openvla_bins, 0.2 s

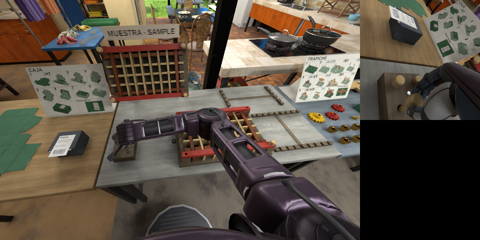R -246 118 558, 0 64 77, -80 -46 39, 15, tips 13 25 104, 20 53 106, 5 52 106, -8 34 51, -18 33 46. Base. Camera 601, 0 -64 -76

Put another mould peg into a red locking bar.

128 106 102 128 128 128 1 128 128 128 128 128 128 128 128 128 128 128 126 128 129 127 128 128 128
